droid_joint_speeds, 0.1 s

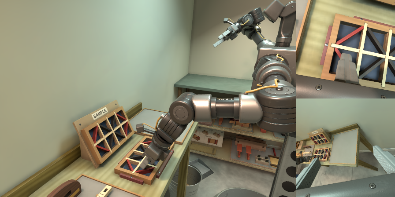R joints 127 43 -59 143 -73 11 14, 392 -107 451, 56 59 -58, 42 -80 -42, 110. L joints 106 103 -115 98 -53 -7 -88, 381 696 43, 47 8 -88, 17 -99 0, 0. Torso joints 726. Camera 31 1214 509, 52 -79 -32, -83 -55 2

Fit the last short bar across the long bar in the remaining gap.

[0.00, -0.03, -0.01, -0.01, -0.01, -0.01, 0.01, 0.00, 0.02, 0.04, 0.54, 0.09, -0.57, 0.04, 0.09, 0.64, 0.001]
